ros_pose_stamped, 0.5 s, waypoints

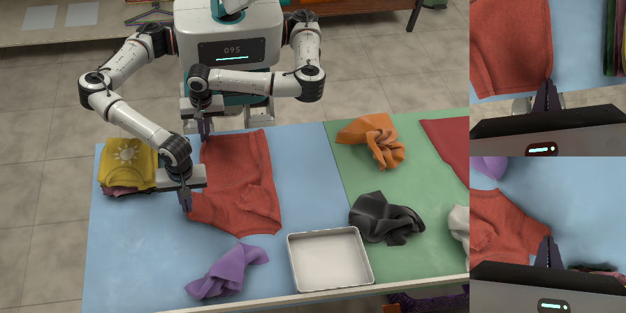R 546 -180 30, 2 1 -100, 0 -100 -1, 3. L 290 -109 22, 0 0 -100, 0 -100 0, 3. Base. Camera 1194 -113 1115, -60 7 -80, 12 99 -1
right_pose: {position: {x: 0.5459, y: -0.1804, z: 0.0300}, orientation: {x: -1.000, y: 0.001, z: -0.008, w: 0.004}}
right_gripper: {position: 0.0033}
left_pose: {position: {x: 0.2904, y: -0.1090, z: 0.0219}, orientation: {x: 1.000, y: -0.001, z: 0.001, w: 0.000}}
left_gripper: {position: 0.0033}
base: {forward: 0.0000, left: 0.0000, turn_left: 0.000}

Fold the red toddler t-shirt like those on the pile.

right_pose: {position: {x: 0.5450, y: -0.1628, z: 0.0744}, orientation: {x: -0.999, y: 0.000, z: -0.032, w: -0.033}}
right_gripper: {position: 0.0045}
left_pose: {position: {x: 0.2907, y: -0.0999, z: 0.0360}, orientation: {x: 0.998, y: -0.001, z: -0.001, w: 0.063}}
left_gripper: {position: 0.0000}
